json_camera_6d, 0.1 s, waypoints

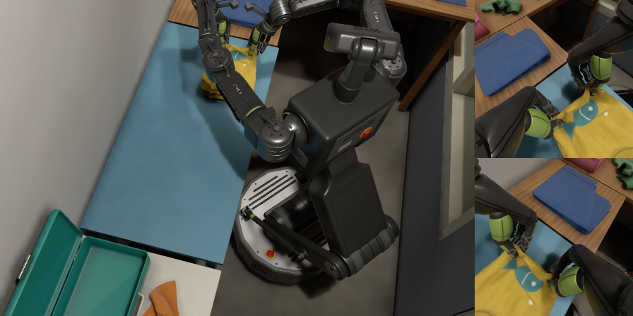R 46 -399 1751, -39 77 51, -6 -57 82, 3, tips 13 35 125, 22 51 126, 5 54 126, -12 45 121, -28 49 110. L -49 -421 1753, 4 87 50, -40 47 -79, 2, tips 19 -35 125, 21 -53 126, 4 -51 124, -13 -47 121, -28 -49 109. Base. Camera 2234, 7 -46 -89
{"right": {"position": [0.046, -0.399, 1.751], "rotation": [-0.919, -0.292, -0.266, -0.057, -0.568, 0.821], "gripper": 0.003, "thumb": [0.013, 0.035, 0.125], "index": [0.022, 0.051, 0.126], "middle": [0.005, 0.054, 0.126], "ring": [-0.012, 0.045, 0.121], "little": [-0.028, 0.049, 0.110]}, "left": {"position": [-0.049, -0.421, 1.753], "rotation": [0.915, 0.171, -0.365, -0.402, 0.467, -0.788], "gripper": 0.002, "thumb": [0.019, -0.035, 0.125], "index": [0.021, -0.053, 0.126], "middle": [0.004, -0.051, 0.124], "ring": [-0.013, -0.047, 0.121], "little": [-0.028, -0.049, 0.109]}, "base": [0.000, 0.000, 0.000]}

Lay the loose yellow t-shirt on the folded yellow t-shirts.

{"right": {"position": [0.047, -0.399, 1.751], "rotation": [-0.919, -0.293, -0.264, -0.056, -0.565, 0.823], "gripper": 0.000, "thumb": [0.016, 0.038, 0.122], "index": [0.022, 0.060, 0.126], "middle": [0.004, 0.063, 0.125], "ring": [-0.013, 0.061, 0.123], "little": [-0.030, 0.066, 0.111]}, "left": {"position": [-0.049, -0.420, 1.753], "rotation": [0.916, 0.175, -0.361, -0.400, 0.469, -0.787], "gripper": 0.000, "thumb": [0.015, -0.038, 0.122], "index": [0.021, -0.060, 0.126], "middle": [0.004, -0.063, 0.124], "ring": [-0.014, -0.063, 0.122], "little": [-0.030, -0.065, 0.110]}, "base": [0.000, 0.000, 0.000]}
